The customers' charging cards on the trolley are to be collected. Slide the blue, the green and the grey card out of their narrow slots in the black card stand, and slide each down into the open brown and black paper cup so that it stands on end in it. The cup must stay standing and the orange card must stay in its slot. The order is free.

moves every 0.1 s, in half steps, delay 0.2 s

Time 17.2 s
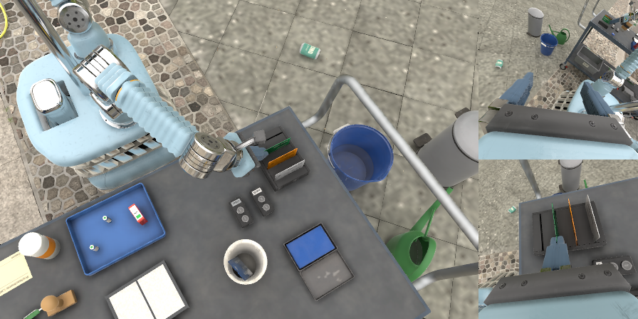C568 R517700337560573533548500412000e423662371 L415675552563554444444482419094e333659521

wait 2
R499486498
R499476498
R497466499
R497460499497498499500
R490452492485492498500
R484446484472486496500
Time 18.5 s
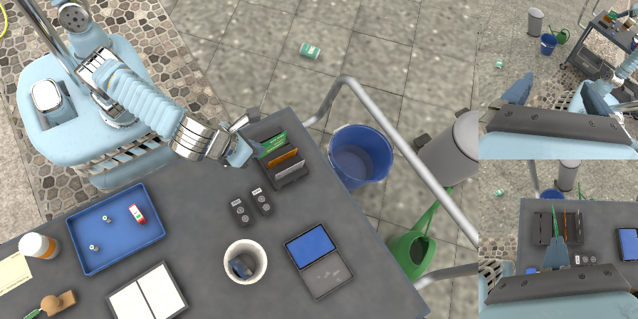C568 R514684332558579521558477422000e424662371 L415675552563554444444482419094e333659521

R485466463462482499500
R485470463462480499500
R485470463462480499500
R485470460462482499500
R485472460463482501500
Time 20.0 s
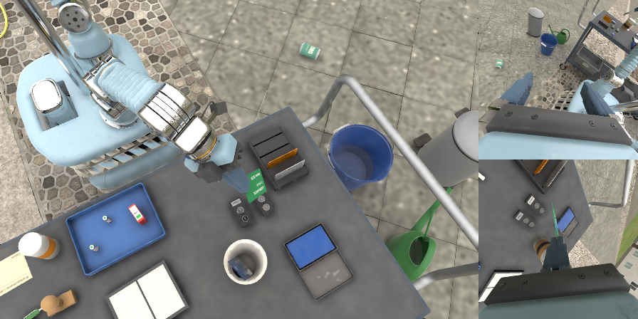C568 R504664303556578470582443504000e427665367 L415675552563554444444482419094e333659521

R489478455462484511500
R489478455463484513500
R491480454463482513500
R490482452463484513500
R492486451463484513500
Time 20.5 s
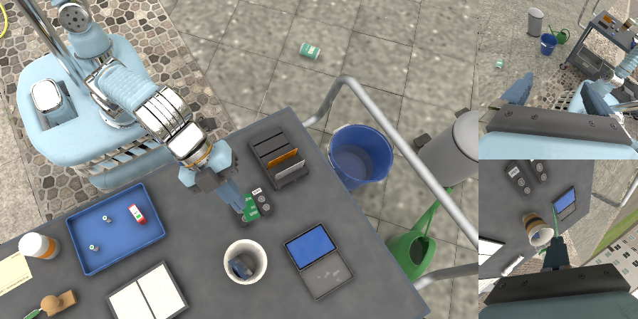C568 R502659292554571454584456532000e428666366 L415675552563554444444482419094e333659521

R494488450464484514500
R497492448464484514500
R498496445466484513500
R498498450470486513500
R499500459477490512500
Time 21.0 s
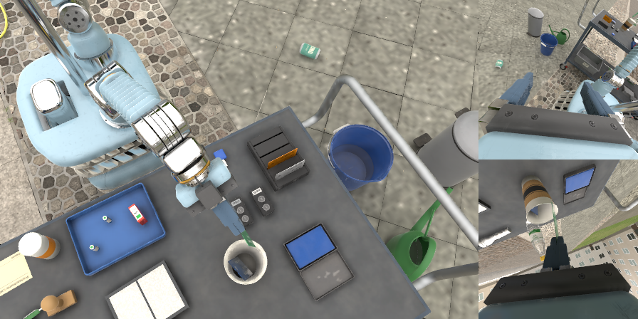C568 R501657280554561442582480554000e428667364 L415674552563554444444482419094e333659521

R499500475485494507500
hold
hold
hold
hold
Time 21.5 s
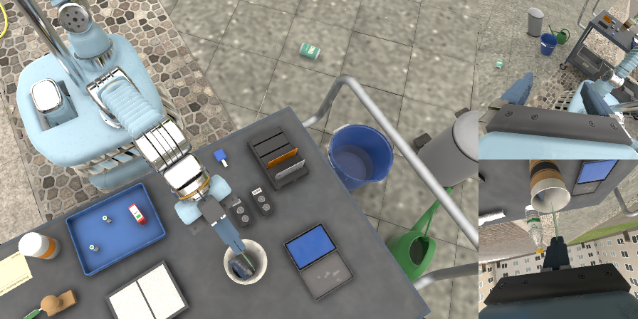C568 R501658272554556437579493561000e429669362 L415674552563554444444482419094e333659521

R501518497504500502500
R504542495509500507500
R507562491513498511500
R505570490517498513500
R504572488517498513500
R505570490516500511500
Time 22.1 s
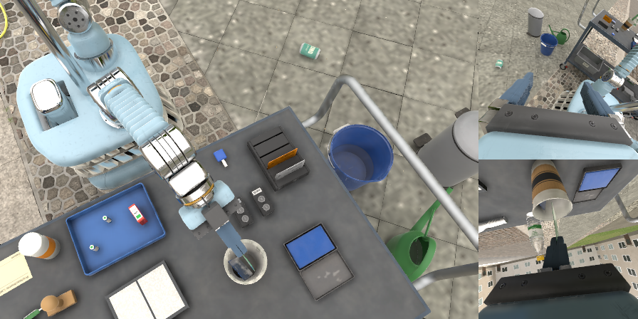C568 R502665272552561440579493561000e430670361 L415674552563554444444482419094e333659521

R505562492516500511500
R505552492513498511500
R501534495
R501514497504500502510
hold
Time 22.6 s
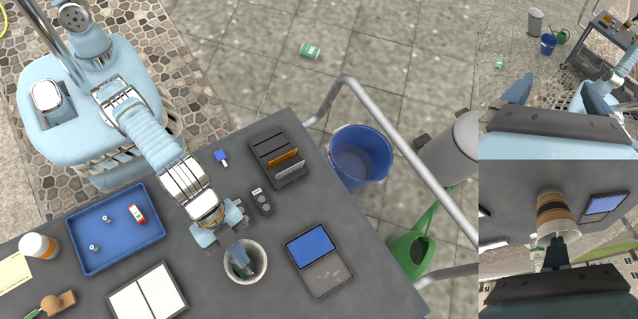C568 R504682269545574450579493561000e436678354 L415674552563554444444482419094e333659521

R498498501500500500500
hold
hold
hold
R492476507498500497500
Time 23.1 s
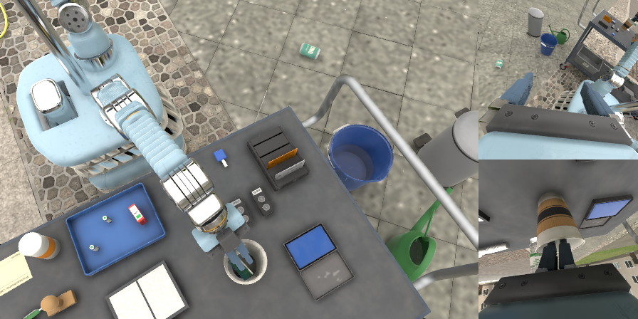C568 R504685269545575451579493561010e436678354 L415674552563554444444482419094e333659521

R487454513496500493500
R481442519497504490500
R482446520503510486500
R486460523512516481500
R491474524519520477504
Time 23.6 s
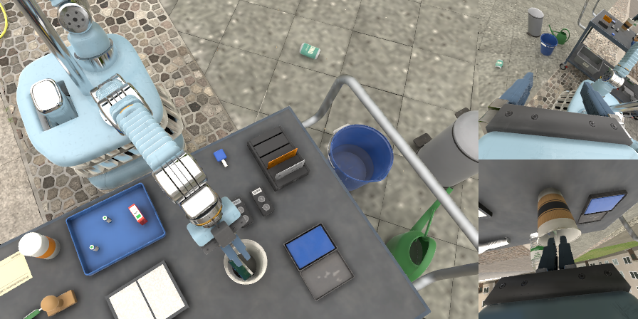C568 R502678271547572449579491561010e433675356 L415674552563554444444482419094e333659521

R493486527526522477500
R497492530532522479500
R500498531534520482500
R502502534535520484503
R503506536533520485500
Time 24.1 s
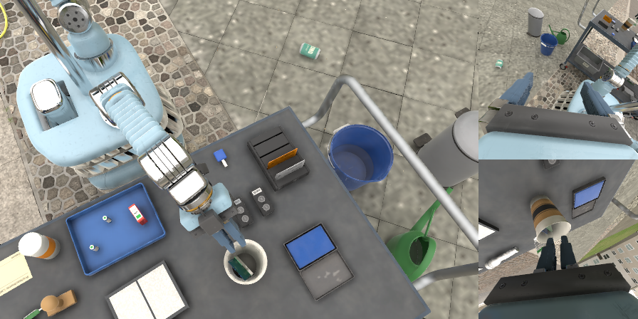C568 R501673277551572454584468543014e430671359 L415674552563554444444482419094e333659521

R505508536534520487500
R505510536535518488500
R507512535538518489503
R507514535538518489500
R510514536537518492500
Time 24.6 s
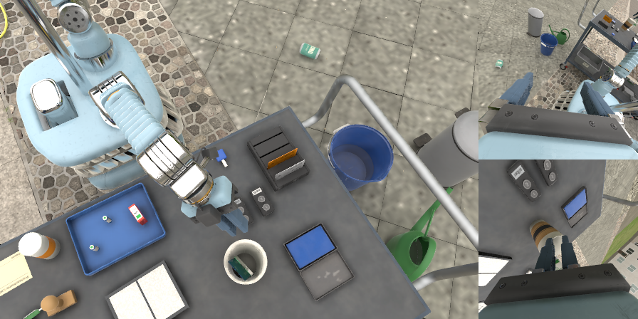C568 R502675285554578467584449516017e430671360 L415675552563554444444482419094e333659521

R510514536535518493500
R510514536538518494500
R509512534538518494500
R511514533536518495503
R513512534536520495500
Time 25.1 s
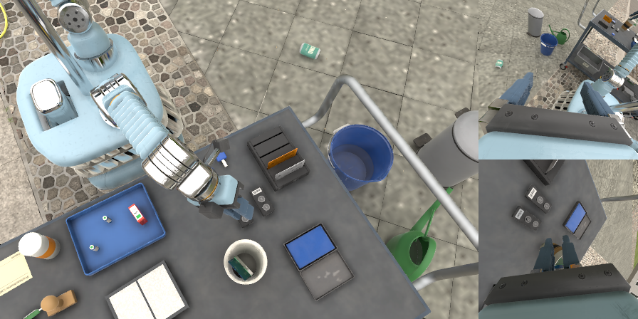C568 R505679293555581482581442488020e431672359 L415674552563554444444482419094e333659521

R513510534537520496500
R512510532537520496500
R513510530538520498500
R513508530538520498500
R514508527537518499500
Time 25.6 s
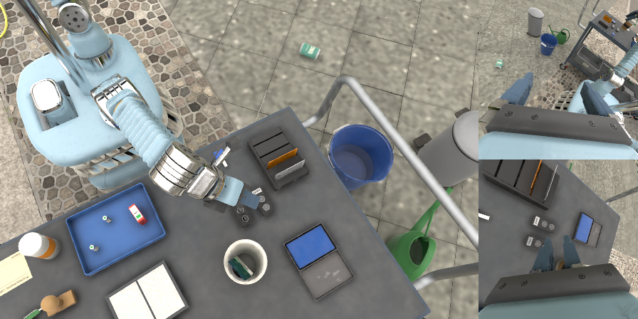C568 R508683302558582500573449454023e432673358 L415674552563554444444482419094e333659521

R514506527537518499500
R514504527537520499500
R514504527538520501500
R514504527538518501500
R514504524537518503500
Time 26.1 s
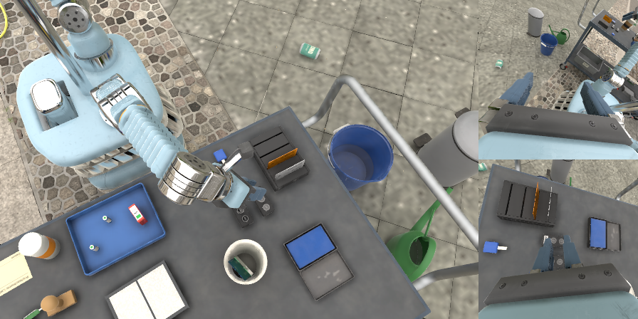C568 R512686309560579517562467429023e434676356 L415674552563554444444482419094e333659521

R516502523537518503500
R515500521533516504500
R510500517527512502500
R504496511
hold
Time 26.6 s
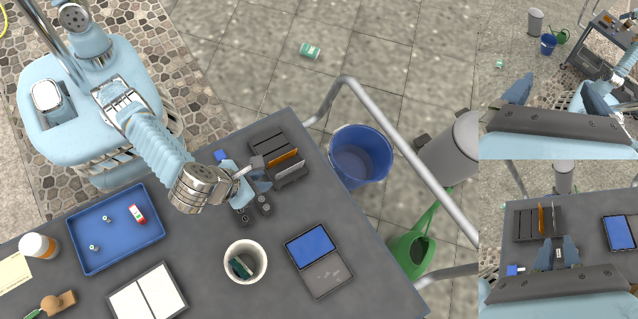C568 R517687315561573531551494414023e436678354 L415674552563554444444482419094e333659521

R498496501
R497496499500500500500
hold
hold
hold
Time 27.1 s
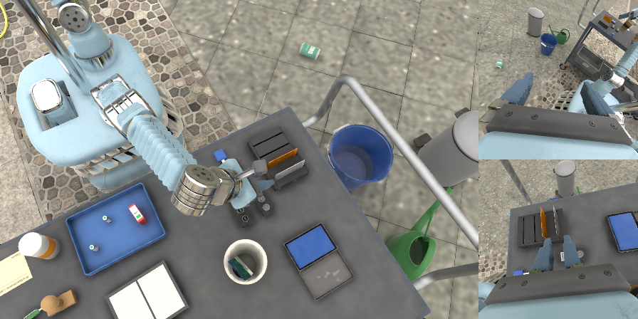C568 R517687316562571534548500412023e436679353 L415674552563554444444482419094e333659521

R506512506498500501500
R514526512499502503500
R522536517498502504500
R525540518498502504500
R526538517
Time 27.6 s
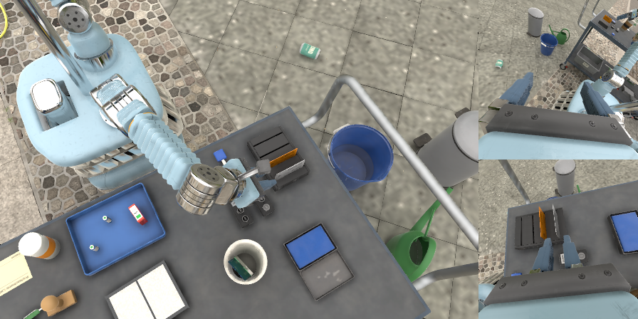C568 R519690317561572534548500412023e436677355 L415674552563554444444482419094e333659521

R524530513
R518520510
R509510507
hold
hold
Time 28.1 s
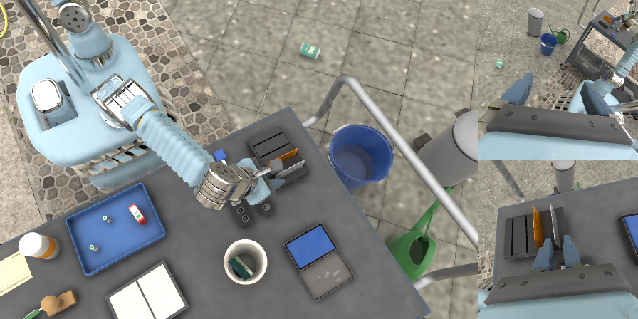C568 R526700321560573532547500412023e437675358 L415674552563554444444482419094e333659521

hold
R498496501500500500477
hold
hold
hold
hold
